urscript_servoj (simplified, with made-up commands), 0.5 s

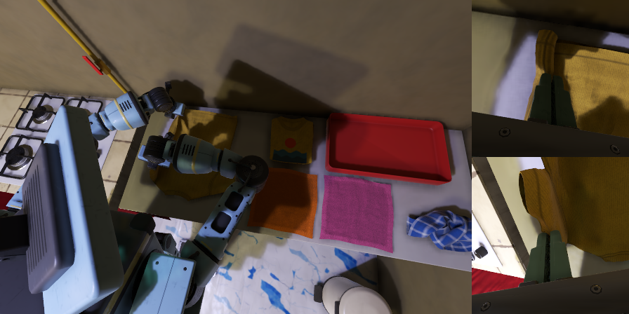R joints 107 27 -83 117 79 -68 94, 418 26 114, 4 47 -88, -7 -88 -47, 3. L joints 116 -2 -100 47 77 -73 48, 686 18 58, 31 8 -95, -7 -99 -11, 2. Torso joints 378. Base. Camera 201 -427 898, 33 16 -93, 16 -98 -11
right: servoj([1.8733, 0.4701, -1.4503, 2.0391, 1.3867, -1.1885, 1.6322])
right: rq_move(249)
left: servoj([2.0181, -0.0378, -1.7472, 0.8177, 1.3392, -1.2659, 0.8375])
left: rq_move(251)
set_torso([0.378])
set_base([0.000, 0.000, 0.0000])

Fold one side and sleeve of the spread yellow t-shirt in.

right: servoj([1.8693, 0.4495, -1.4479, 2.0238, 1.3846, -1.1847, 1.6374])
right: rq_move(247)
left: servoj([2.0193, -0.0152, -1.7461, 0.8443, 1.3348, -1.2665, 0.8422])
left: rq_move(249)
set_base([0.000, -0.006, 0.0000])
